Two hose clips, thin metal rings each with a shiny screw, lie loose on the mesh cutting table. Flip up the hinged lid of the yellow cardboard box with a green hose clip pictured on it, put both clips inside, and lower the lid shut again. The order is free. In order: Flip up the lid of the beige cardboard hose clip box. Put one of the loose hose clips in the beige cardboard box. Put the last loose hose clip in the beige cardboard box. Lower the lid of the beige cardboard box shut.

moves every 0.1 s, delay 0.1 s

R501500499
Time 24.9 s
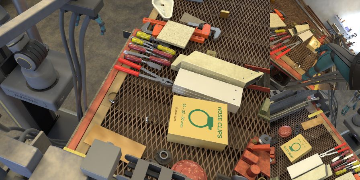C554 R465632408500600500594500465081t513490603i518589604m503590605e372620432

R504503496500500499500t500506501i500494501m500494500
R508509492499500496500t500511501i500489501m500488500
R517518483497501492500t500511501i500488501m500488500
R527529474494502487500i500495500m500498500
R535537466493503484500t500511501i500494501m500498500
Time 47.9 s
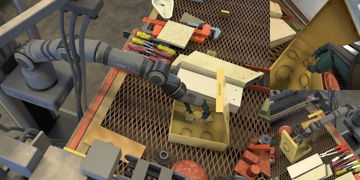C554 R559688359527595487586470459034t513515604i518560605m503562606e448649401

R505500498499498498500t500509499i500496500m500495499
Rt500507499i500497500m500496499
hold
Rm501496499
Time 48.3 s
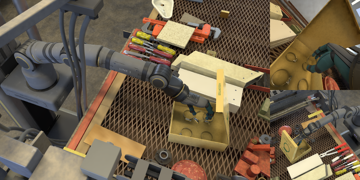C554 R561688359529595487587468462035t513514604i518561605m503562606e450654400

R500501500
R500508499
R500518499501500501500
R500532499501500502500
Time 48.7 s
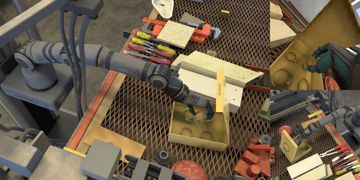C554 R562689359530595487586467462035t513514604i518561605m504562606e450654400

R500542500502500503500
R500541500
R499535500
R499521500
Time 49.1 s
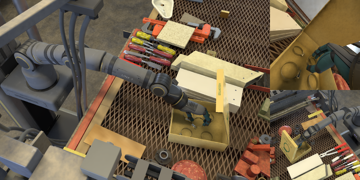C554 R562702359527596488587470461035t513514604i518561605m504562606e452658399

hold
hold
hold
hold
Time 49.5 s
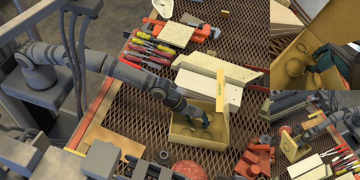C554 R561705359527596488587471461035t513514604i518561605m504562606e452658399

Rt499506499m500497499
R500499499t500502500i500499500m500499500
Rt500499500i500501500m500501500
Rt500499500i500502500m500501500
Rt500498500i500502500m500502500
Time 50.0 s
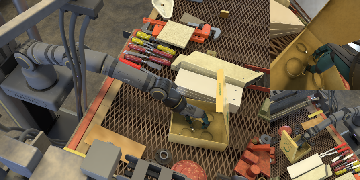C554 R562705359527596488587471461037t512513604i518562606m504563606e452658399

Rt500498500i500503500m500503500
Rt500495500i500507500m500507500
Rt500493500i500510500m500509500
Rt500495500m500506499
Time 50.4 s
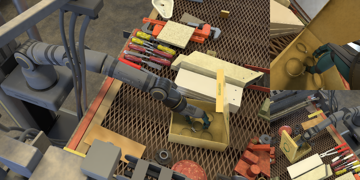C554 R562705359527596488587471461045t512510604i518567606m504568606e452658399

Ri500504500
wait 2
R499498500
R499492500
R498482500
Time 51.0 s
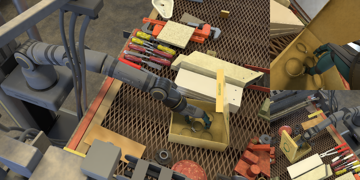C554 R561704359527596488587471461054t512506604i518573606m504572605e452658399

R496467501
R493453502499500499500
R484445504498499496500
R472444506496498492500
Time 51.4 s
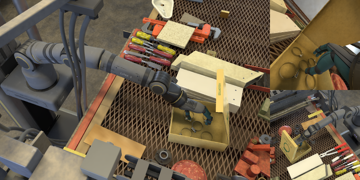C554 R560693359528595488587469461054t512506604i518573606m504572605e449652400

R459447509494497487500
R451451510493497484500
R454453510492497481500
R464453508492498480500
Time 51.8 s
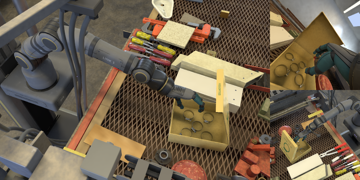C554 R549678361541590483583456466054t512506604i518573606m504572605e438635402

R483452504491499479500
R500451500491500478500
R516451496491501478500
R528453493491502478500
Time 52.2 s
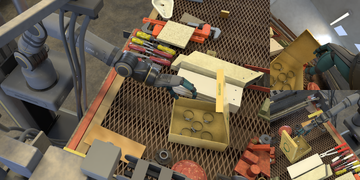C554 R545661362562574475569433473054t512506604i518573606m504572605e427625408

R538460491491505481500
R545470489492508484500
R548485490494509488500
R545498492495508491500
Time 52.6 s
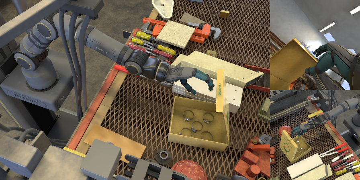C554 R558650358573559465553419474054t512506604i518573606m504572605e438632411

R536510496497505494500
R524515498
R513514499
hold
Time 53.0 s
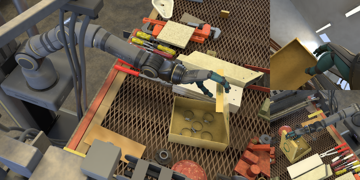C554 R567652357574555461548416474054t512506604i518573606m504572605e447641412

hold
hold
R500500500
hold
hold
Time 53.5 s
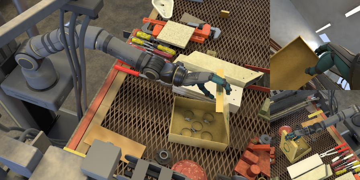C554 R568654357574554461548416474054t512506604i518573606m504572605e448643412

R493505501t500504500i500498500m500497500
R485511502t500509500i500493500m500492500
R470520505t500503500i500496500m500495500
R458528509t501505500i499497500m500499500
R451536511t500501500i500498500m500498500
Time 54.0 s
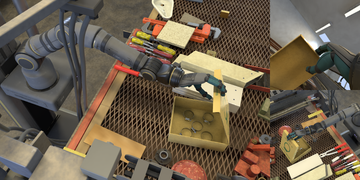C554 R564657358574554460548416474044t512511604i518568606m504567605e446640413

R449543512t500504500i500495500m500495500
R451547511t500504500i500495500m500495500
R454548509t500501500i500498500m500499500
R461547506t500504500i500496500m500499500e495495504
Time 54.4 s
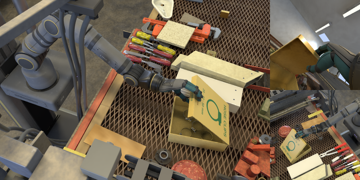C554 R549669361574554460548416475037t513514604i518564606m504563605e438631415

R470545504t500501500i500498500m500499500
R480542503t500502500i500497500
R487539502i500500499
R492535500i500501500
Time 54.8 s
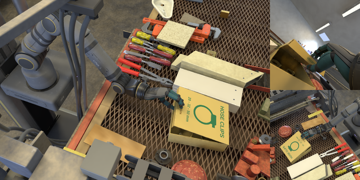C554 R539683363574554461548416474033t513516604i518561606m504562605e437630416

R496532500i500501500
R498528499
R499523499
R500516499
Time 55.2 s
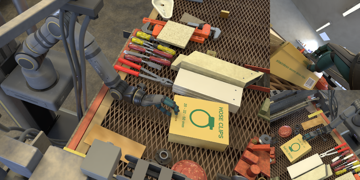C554 R537693363574554460548416474033t513517604i518562605m504562605e441634415

hold
R500503500
hold
hold
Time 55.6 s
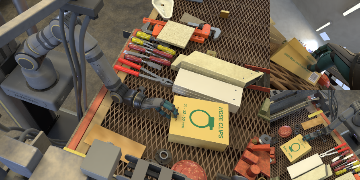C554 R537697363574554460548416474033t513517604i518562605m504562605e443636414

hold
R493495504t500497500i500503500m500503500
R485488508500500501500t500492500i500509500m500508500
R476471513502500505500t500486500i500514500m500513500
R471454515505500509500t500483500i500517500m500516500
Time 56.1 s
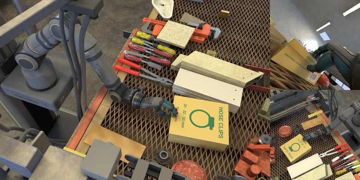C554 R535696364574555460548416474038t513514604i518565606m504565605e442635415

R470440515508500514500t500482499i500517499m500518500
R472435515509500516500t500485498m500515500
R476443512509500515500i500508499
R482455509507500512500
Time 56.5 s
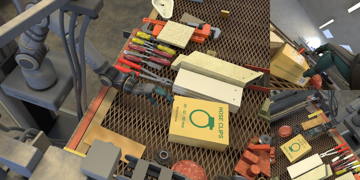C554 R526681369567565464557424469079t513494604i518585605m504586605e424622419

R489473506505500508500t500498500
hold
hold
R500498499
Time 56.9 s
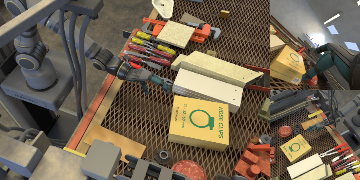C554 R521670371559574468565433465081t512489603i518589604m504589605e411617421

hold
hold
hold
hold
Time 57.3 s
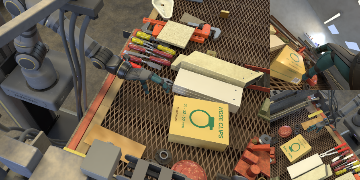C554 R521670371559574468565433465081t512489603i518589604m504589605e411617421

hold
hold
hold
hold
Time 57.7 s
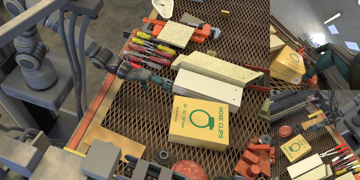C554 R521670371559574468565433465081t512489603i518589604m504589605e411617421

hold
hold
hold
hold
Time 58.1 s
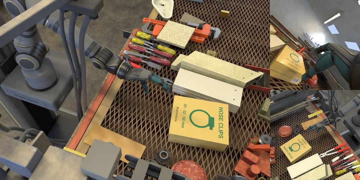C554 R521670371559574468565433465081t512489603i518589604m504589605e411617421

done
